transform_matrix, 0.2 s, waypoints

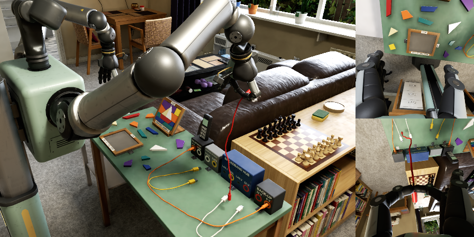R 522 -436 460, 34 9 -94, 6 99 11, 0, tips 0 -11 129, 23 85 142, 0 6 131, -23 78 145. L 414 254 299, 0 0 -100, 0 -100 0, 126, tips 0 76 145, 23 -74 147, 0 -74 147, -23 -74 147. Base. Camera -177 -974 857, 55 68 -49, 78 -63 0
right matrix: -0.940 0.057 0.337 0.522 0.092 0.992 0.087 -0.436 -0.329 0.113 -0.937 0.460; gripper: 0.000; thumb: 0.000 -0.011 0.129; index: 0.023 0.085 0.142; middle: 0.000 0.006 0.131; ring: -0.023 0.078 0.145
left matrix: 1.000 0.001 -0.002 0.414 0.001 -1.000 0.000 0.254 -0.002 0.000 -1.000 0.299; gripper: 0.126; thumb: 0.000 0.076 0.145; index: 0.023 -0.074 0.147; middle: 0.000 -0.074 0.147; ring: -0.023 -0.074 0.147
base: 0.000 0.000 0.000

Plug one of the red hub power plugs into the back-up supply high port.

right matrix: -0.939 0.059 0.339 0.522 0.093 0.992 0.086 -0.436 -0.332 0.112 -0.937 0.460; thumb: 0.000 -0.002 0.124; index: 0.023 0.088 0.140; middle: 0.000 -0.008 0.122
left matrix: 1.000 0.001 -0.002 0.414 0.001 -1.000 0.000 0.254 -0.002 -0.001 -1.000 0.300
